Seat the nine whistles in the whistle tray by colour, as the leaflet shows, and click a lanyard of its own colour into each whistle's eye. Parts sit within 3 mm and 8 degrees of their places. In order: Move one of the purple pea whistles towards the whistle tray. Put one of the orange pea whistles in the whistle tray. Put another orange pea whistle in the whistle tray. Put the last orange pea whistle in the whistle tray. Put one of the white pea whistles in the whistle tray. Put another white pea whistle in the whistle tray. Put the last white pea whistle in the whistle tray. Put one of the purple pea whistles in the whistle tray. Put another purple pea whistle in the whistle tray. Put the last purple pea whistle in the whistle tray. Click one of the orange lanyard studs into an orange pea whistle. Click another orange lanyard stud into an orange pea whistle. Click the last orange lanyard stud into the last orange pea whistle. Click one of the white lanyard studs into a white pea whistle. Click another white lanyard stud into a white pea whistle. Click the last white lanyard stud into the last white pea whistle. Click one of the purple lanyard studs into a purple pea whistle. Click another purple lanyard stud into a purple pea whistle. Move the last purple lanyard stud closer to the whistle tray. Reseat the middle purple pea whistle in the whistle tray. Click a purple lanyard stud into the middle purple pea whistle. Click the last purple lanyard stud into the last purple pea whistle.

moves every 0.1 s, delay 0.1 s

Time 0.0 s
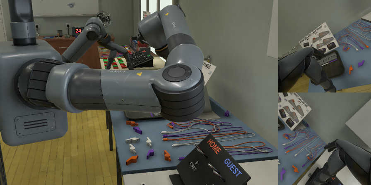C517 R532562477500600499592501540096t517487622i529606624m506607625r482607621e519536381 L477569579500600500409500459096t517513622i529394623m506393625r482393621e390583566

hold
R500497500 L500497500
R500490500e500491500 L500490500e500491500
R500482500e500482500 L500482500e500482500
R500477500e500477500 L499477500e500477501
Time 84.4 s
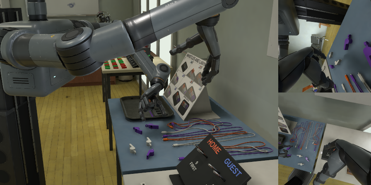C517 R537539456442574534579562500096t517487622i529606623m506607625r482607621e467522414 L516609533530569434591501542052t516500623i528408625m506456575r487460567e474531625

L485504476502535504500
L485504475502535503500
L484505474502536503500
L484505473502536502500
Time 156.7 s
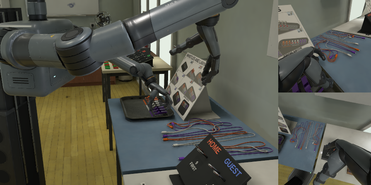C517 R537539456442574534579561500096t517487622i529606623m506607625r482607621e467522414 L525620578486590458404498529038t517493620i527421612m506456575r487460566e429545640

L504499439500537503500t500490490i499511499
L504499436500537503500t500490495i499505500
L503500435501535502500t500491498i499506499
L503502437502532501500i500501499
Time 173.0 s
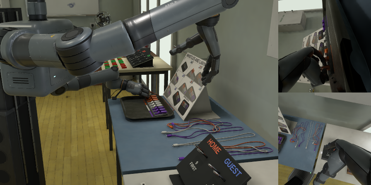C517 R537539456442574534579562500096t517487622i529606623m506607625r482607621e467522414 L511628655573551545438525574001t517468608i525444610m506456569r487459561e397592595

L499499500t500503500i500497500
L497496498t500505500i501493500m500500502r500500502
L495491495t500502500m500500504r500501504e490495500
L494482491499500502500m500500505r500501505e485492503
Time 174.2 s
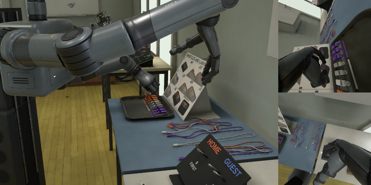C517 R537539456442574534579562500096t517487622i529606623m506607625r482607621e467522414 L519612621549582529438509578009t517472608i525436610m506456575r487460566e399587605

L516481441496506529500e568493528
L513482440496503528500e570492518
L511483439496499526500e569493505
L509486439496494522500e560497492
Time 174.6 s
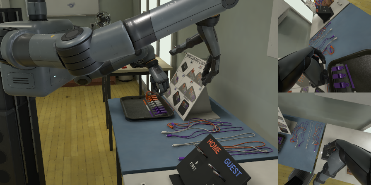C517 R537539456442574534579562500096t517487622i529606623m506607625r482607621e467522414 L526603591508598520446487583009t517472608i525436610m506456575r487460567e426585616

L509491438495489518500e550502482
L512496438493483511500e537508475
L515502439493478505500e524512471
L518508441493473499500e513515468
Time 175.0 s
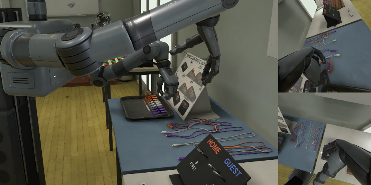C517 R537539456442574534579562500096t517487622i529606623m506607625r482607621e467522414 L530600563482598511434480572009t517472608i525436610m506456575r487460567e449585610

L521512442493470494500
L523517443495468491500
L525520444498467490500
L525521444500469489500
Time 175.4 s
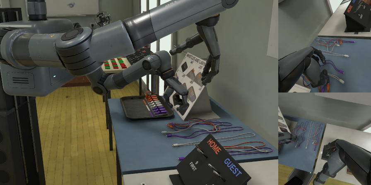C517 R536539456442574534579562500096t517487622i529606623m506607625r482607621e467522414 L540606538488599497407490536009t517472608i525436610m506456575r487460567e454592595

L525520443501471490500
L524520442502474492500
L522520442503478494500e528490458
L517523449502483495500e533482473
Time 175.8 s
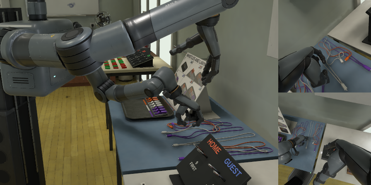C517 R537539456442574534579562500096t517487622i529606623m506607625r482607621e467522414 L551615512501600497400501496009t517472608i525436610m506456575r487460567e460594574

L513525460501487497500e530481481
L507521477500492499500e518487489
L502514490e508494496
L500507497499499500500e502498501
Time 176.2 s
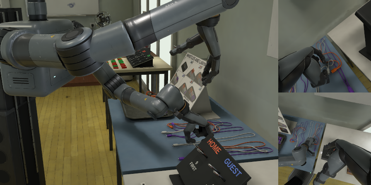C517 R537539456442574534579562500096t517487622i529606623m506607625r482607621e467522414 L556623498504600500402504480009t517472608i525436610m506456575r487460567e473587564

hold
hold
hold
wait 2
L499503499499500500500t500501500i500499500
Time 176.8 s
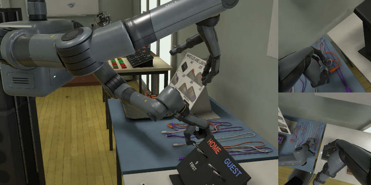C517 R537539456442574534579562500096t517487622i529606623m506607625r482607621e467522414 L556625497504600500402504479009t517472608i525436610m506456575r487460567e473586564

L499507497497500499500e501499504
L499513495495501499500e502498509
L500517495493501499500i500499499e499501508
L500517496
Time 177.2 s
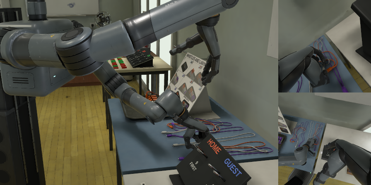C517 R536539456442574534579562500096t517487622i529606623m506607625r482607621e467522414 L556628496506600495402504479010t517472608i526435610m506456575r487460567e474586566

L500514498498500500500
L499509499
L499506500
L500503500
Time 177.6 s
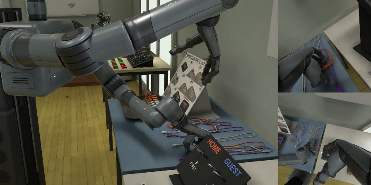C517 R537539456442574534579562500096t517487622i529606623m506607625r482607621e467522414 L555634494506599491402504479011t517472608i526435609m506456575r487460567e472587566

hold
hold
Li500500501
Lt501498500i500501501
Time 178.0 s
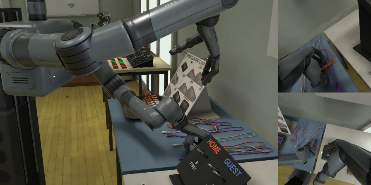C517 R536539456442574534579562500096t517487622i529606623m506607625r482607621e467522414 L556635494506599491402504479011t517472608i526435608m506456575r487460567e472587566

L500501500t501495500i500504501
L500500500
Lt500497500i500505500
Li500505500
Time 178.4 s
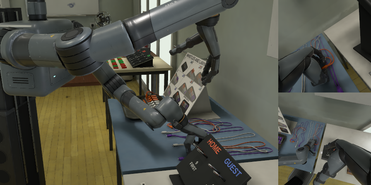C517 R536539456442574534579562500096t517487622i529606623m506607625r482607621e467522414 L556634494506599491402504479005t518468608i525438609m506456575r487460567e472587566

Li500505500
Lt500499500i500505500
L499501500t500497500i500505500
Lt500496500i500505500
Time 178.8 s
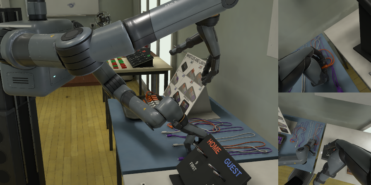C517 R536539456442574534579562500096t517487622i529606623m506607625r482607621e467522414 L556634494506599491402504479002t518467608i525443609m506456575r487460567e472587566

Lt500500499i500501500
Lt501497498i500503498m500500499r500500499
Lt501495497i500505497m500500497r500500497
hold
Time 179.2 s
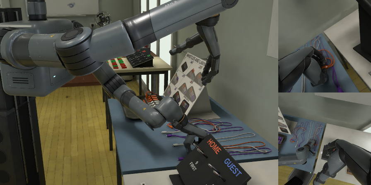C517 R536539456442574534579562500096t517487622i529606623m506607625r482607621e467522414 L556634494506599491402504479000t517466607i525445609m506456575r487460566e472587566

Lm500500497r500500497
Lm500500497r500500497
Lm500500497r500500497
Lm500500497r500500497
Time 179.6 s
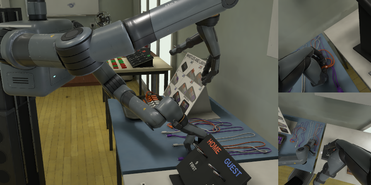C517 R536539456442574534579562500096t517487622i529606623m506607625r482607621e467522414 L556634494506599491402504479000t517466607i525445609m506456570r487460562e472587566

Le510493508
Lm500500497r500499498e521483516
L500502501e525477517
Le525474515
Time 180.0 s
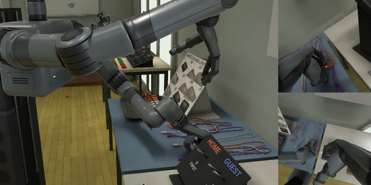C517 R536539456442574534579562500096t517487622i529606623m506607625r482607621e467522414 L556634494507599491402504479000t517466607i525445609m506456567r487459559e477583569

L499502501m500500498r500499499e525471512
Le524469509
L499502501e523468505
Le522467502
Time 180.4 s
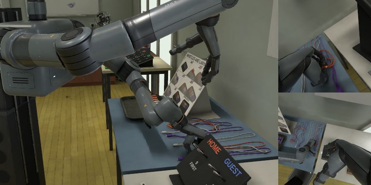C517 R536539456442574534579562500096t517487622i529606623m506607625r482607621e467522414 L556634494507599490402505479000t517466607i525445609m506456565r487458558e488571574

L499503501e520466498
Le518465495
L499503502e516464492
Le514465488
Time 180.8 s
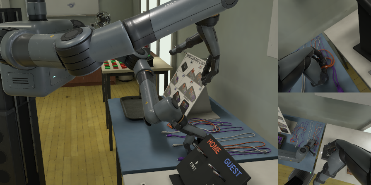C517 R536539456442574534579561500096t517487622i529606623m506607625r482607621e467522414 L556634494507599490402505479000t517466607i525445609m506456565r487458558e496556574

L500501502501500502500e510469489
L500496502e506480494
L500488501e503487502
L500475499e503485506
